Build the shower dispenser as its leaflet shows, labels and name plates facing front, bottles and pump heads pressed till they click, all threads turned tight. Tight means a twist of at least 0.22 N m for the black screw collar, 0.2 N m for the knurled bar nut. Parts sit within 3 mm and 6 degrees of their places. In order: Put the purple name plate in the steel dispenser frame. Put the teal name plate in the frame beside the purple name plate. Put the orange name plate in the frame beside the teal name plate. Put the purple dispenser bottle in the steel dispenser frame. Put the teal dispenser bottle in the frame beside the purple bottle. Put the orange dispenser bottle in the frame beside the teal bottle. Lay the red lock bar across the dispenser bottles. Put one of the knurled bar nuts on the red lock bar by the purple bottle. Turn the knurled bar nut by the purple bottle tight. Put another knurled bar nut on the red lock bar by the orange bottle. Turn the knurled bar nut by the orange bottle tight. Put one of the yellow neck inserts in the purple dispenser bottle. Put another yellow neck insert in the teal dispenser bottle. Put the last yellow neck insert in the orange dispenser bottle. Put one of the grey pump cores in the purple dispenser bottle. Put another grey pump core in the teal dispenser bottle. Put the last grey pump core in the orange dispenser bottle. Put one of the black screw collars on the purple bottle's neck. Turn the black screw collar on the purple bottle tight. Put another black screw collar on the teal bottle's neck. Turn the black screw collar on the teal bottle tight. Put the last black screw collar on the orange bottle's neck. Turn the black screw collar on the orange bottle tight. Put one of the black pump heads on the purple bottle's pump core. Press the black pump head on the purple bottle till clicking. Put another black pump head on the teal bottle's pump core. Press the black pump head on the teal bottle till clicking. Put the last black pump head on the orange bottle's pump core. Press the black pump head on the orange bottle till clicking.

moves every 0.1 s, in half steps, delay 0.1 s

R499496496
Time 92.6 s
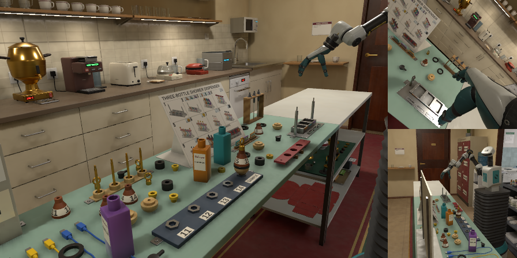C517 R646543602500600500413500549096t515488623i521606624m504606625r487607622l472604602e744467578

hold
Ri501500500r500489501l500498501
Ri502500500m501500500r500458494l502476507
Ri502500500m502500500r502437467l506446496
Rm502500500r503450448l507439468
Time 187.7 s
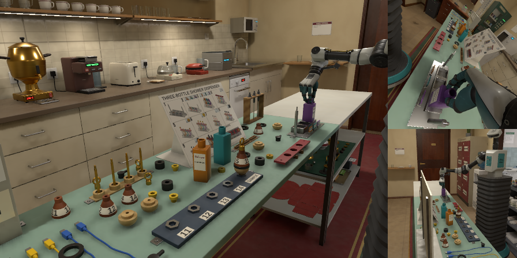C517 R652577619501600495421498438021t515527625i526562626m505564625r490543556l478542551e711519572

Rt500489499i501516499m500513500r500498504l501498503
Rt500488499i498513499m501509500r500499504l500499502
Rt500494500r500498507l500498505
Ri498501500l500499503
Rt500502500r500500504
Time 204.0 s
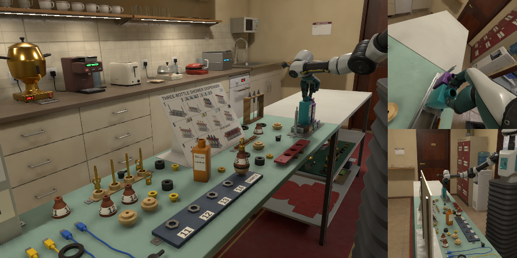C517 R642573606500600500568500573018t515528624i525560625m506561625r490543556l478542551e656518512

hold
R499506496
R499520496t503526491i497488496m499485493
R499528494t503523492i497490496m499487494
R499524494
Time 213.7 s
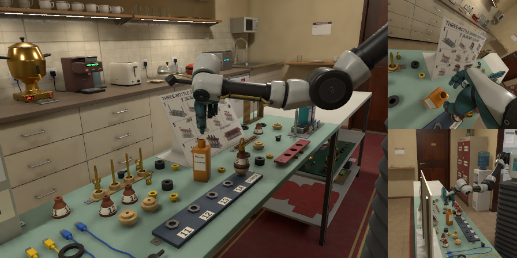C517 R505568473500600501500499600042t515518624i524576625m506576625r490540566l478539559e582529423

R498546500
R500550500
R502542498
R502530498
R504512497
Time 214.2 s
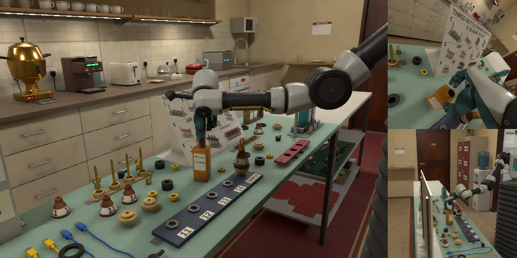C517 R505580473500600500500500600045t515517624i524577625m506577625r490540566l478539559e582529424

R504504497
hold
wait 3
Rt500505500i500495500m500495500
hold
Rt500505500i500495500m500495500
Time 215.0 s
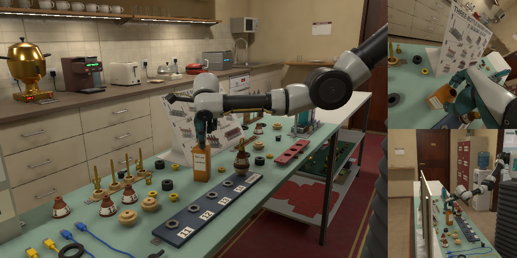C517 R505580473500600500500500600038t515520624i524574625m506573625r490540566l478539559e582530424

Rt500504500i500495500m500495500
Rt500504500i500495500m500495500
Rt500504500i500495500m500495500
Rt500504500i500495500m500495500
Rt500504500i500495500m500495500
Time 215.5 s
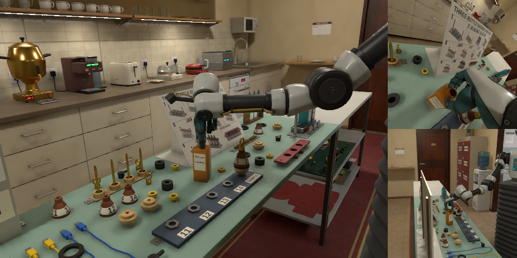C517 R505580473500600500500500600025t515526624i524566625m506566625r490540566l478539559e582530424

Rt500504500i500495500m500495500
Rt500501500i500494500m500495500
R502496498498500500500t500506499i499497499m500497499
Rt501520494i498492497m500492496r500500498l501500498
Rt503533487i498487494m500487493r500500497
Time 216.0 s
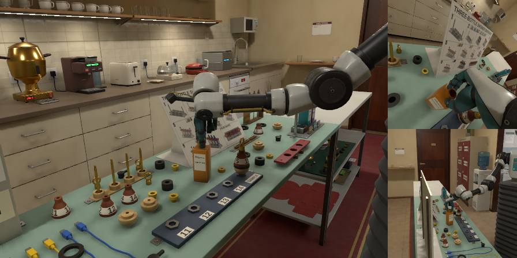C517 R505580473500600500500500600019t515528624i523562625m506562625r490540566l479539559e582530424

Rt504535485i498484494m499485492r500500497l501500497
Ri497483493m499483492r500500497
Rr500500497l501500497
R502492498i497482493r500500497
R502476498r500500497l500500498
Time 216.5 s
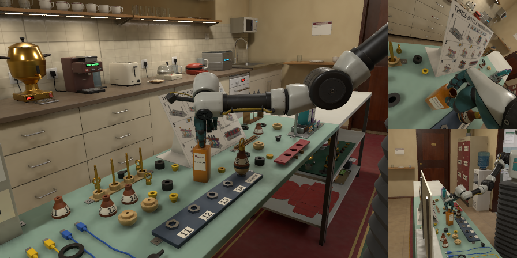C517 R505580473500600500500500600017t515530624i525562625m505562625r490540560l479539555e582530424

R502454498r500501497l500500498
R502430498502496500500
R507418503502490500500r500501498l500501498
R520426521500478500500
R535442543500468500500
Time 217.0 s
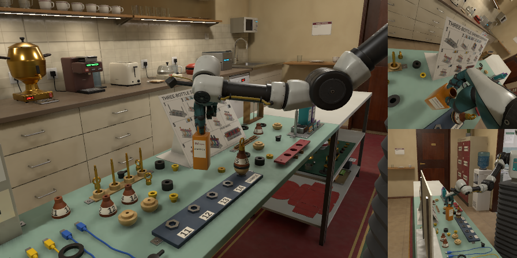C517 R507564476500600500490500599017t515530624i525562625m506562625r490541557l479540552e584531425

R546466557500464500500r499501499l500501499
R549480563500462500500
R546488561500462500500
R546488557500462500500r500502499l500501500
R545488555500462500500
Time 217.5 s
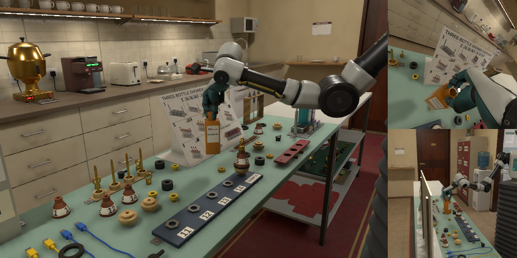C517 R517560490500600500461500592017t515530624i525562625m506562625r490542556l478541551e597538440

R548488559500462500500
R546486559500462500500
R546486559500464500500
R541488554500470500500
R535490541500478502500
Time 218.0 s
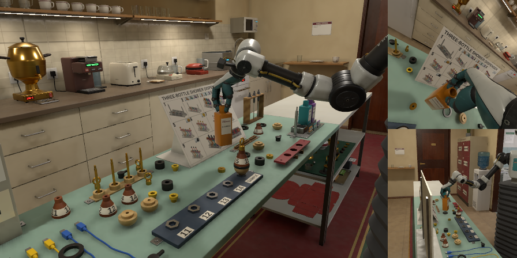C517 R528558505501600500435500576017t515530624i525562625m506562625r490543556l478542551e615537460

R520492521
R509494507500496500500
hold
hold
hold
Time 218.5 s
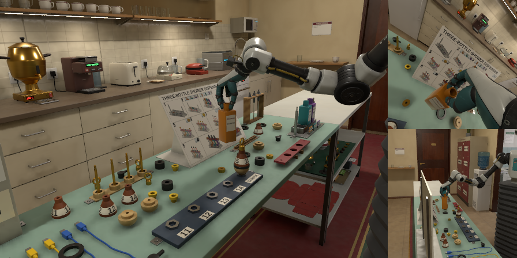C517 R530558508500600500431500572017t515530624i525562625m506562625r490543556l478542551e619535465

hold
Rt505533486i495482493 B499499498
B497494494
B494486487
B491478480
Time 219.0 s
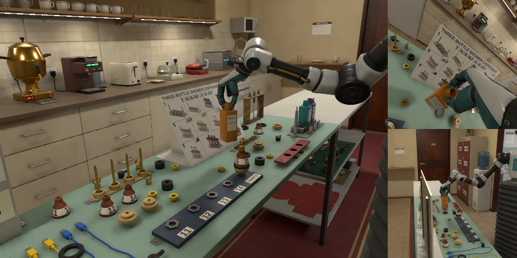C517 R534557512500600500432500574017t516530624i523562625m505562625r490543556l478542551e623535468

B489473474
B486468469
B484464466
B483461464
B483462463
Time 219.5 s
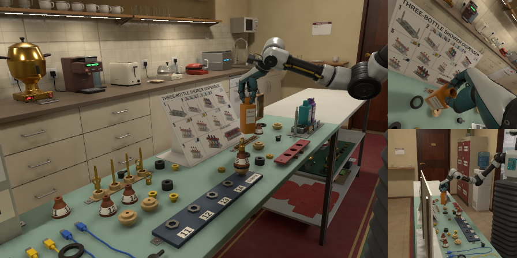C517 R561558539500600500441500581017t516530624i523562625m505562625r490543556l478542551e644535484

B483462463
B484465466
B486468470
B488474475
Rt502533486 B491480481
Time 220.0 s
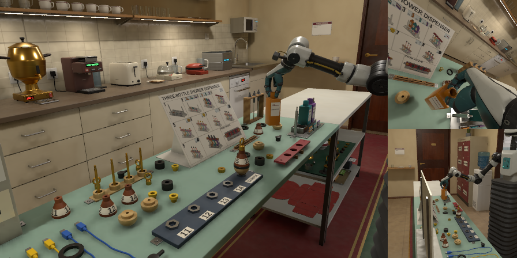C517 R594558564500600500451500587017t516530624i523562625m505562625r490543556l478542551e667535498

B495487488
hold
hold
hold
hold
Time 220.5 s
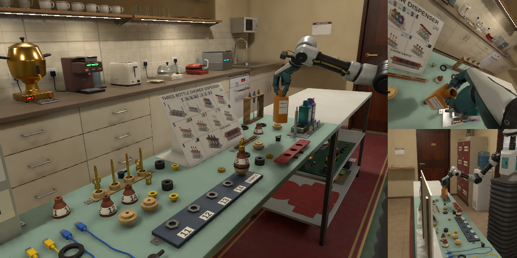C517 R597558566500600500453500588017t516530624i523562625m505562625r490543556l478542551e672535500

hold
hold
hold
hold
hold
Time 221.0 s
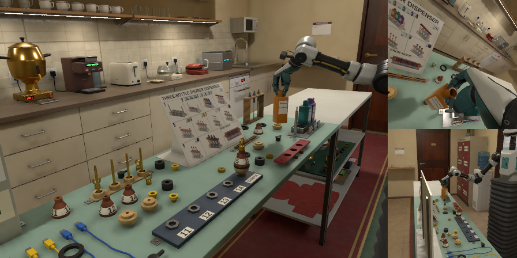C517 R597558567500600500453500588017t516530624i523562625m505562625r490543556l478542551e672535501

R506488513500496500500
R514480534500490500500
R523472557500484500500
R530466570500480500500
R539458579500474500500
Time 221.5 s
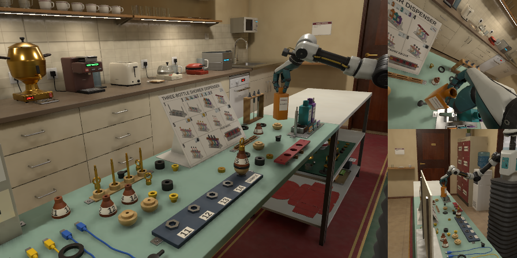C517 R601554577501600499444501583017t516530624i523562625m505562625r490543556l478542551e676528508

R547452579502470502500
R560446571502468502500
R572446557500466502500
R580454534500468500500
R585464512500470500500t502533486
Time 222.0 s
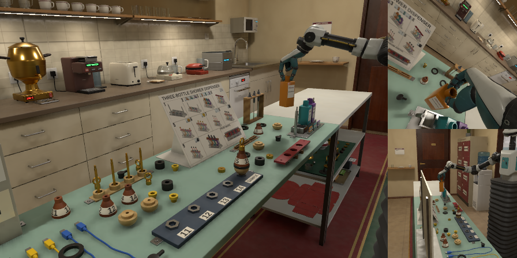C517 R618542594500600500422500563017t515530624i523562625m505562625r490543556l478542551e691508521

R577492498500470500500
R568534493500468500500
R549574492500470500500
R530592495500472500500
R512590496498474500500
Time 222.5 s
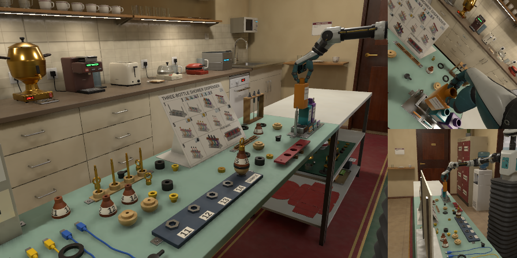C517 R631553594500600501410500543017t515530624i523562625m505562625r490543556l478542551e705495523

R501578496498478500500
R499562494500484500500
R499546494502490500500
R499526496
R501510496
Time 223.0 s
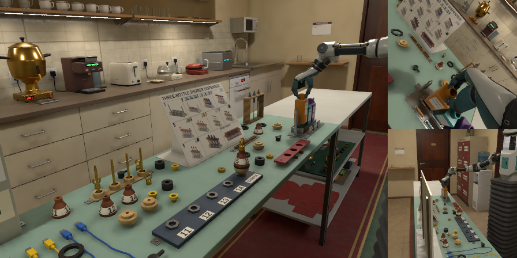C517 R631569593500600500405500531017t515530624i523562625m505562625r490543556l478542551e697508520

R501500496500500500500
R501496496
hold
hold
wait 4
R501500496502504502500
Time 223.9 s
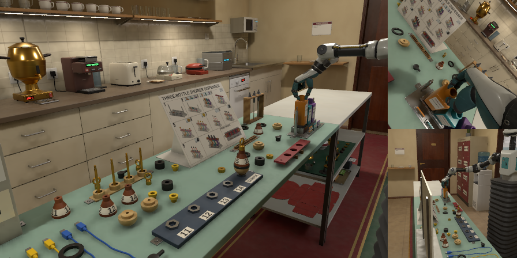C517 R631569593500600500405500531017t515530624i523562625m505562625r490543556l478542551e696508520

R503506495502506502500
R503508495
R501506496
R500504498
R500502498
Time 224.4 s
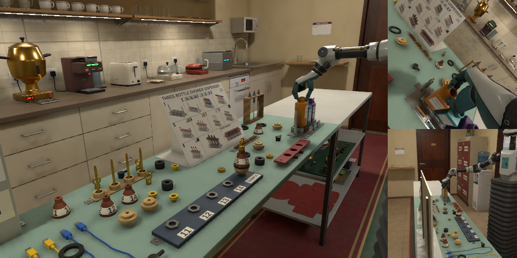C517 R632572593499600501406499534017t515530624i523562625m505562625r490543556l478542551e697509519

R499502496
R499502496
hold
hold
hold
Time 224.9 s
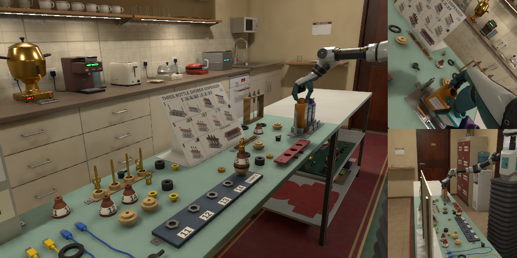C517 R631573593499600501406499534017t515530624i523562625m505562625r490543556l478542551e697510519

R501510496
R501522496
R499528496
R500522498
R499520496
R501518496
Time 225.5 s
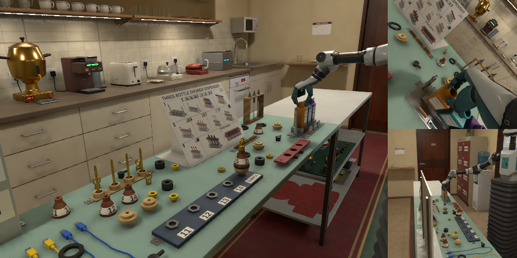C517 R631579593499600501406499534017t514530624i523562625m505562625r490543556l478542551e693514518

R501522494
R503526495
R501526496
R502522498t504534486i498483494
R502512498
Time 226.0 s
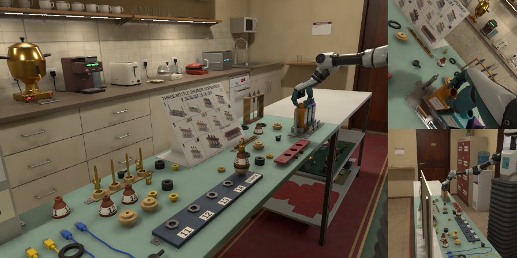C517 R631579593498600502406498534017t514529624i523561625m505561625r490543556l478542551e691515517

R502500498
R502490498
R501484496
R501482496
hold
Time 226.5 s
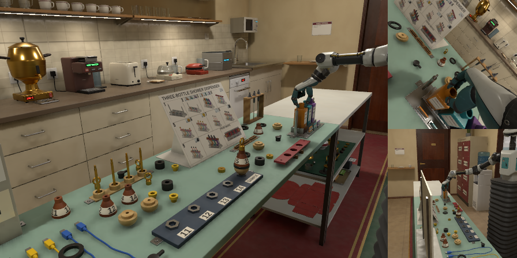C517 R631579593499600501406499534017t515529624i524562625m505562625r490543556l478542551e694514518

hold
hold
Rt502518494i499491497m500491496
Rt500500499i500499500m500499500
Rt500498500i500502500m500502500
Rt500497500i499504500m500504500
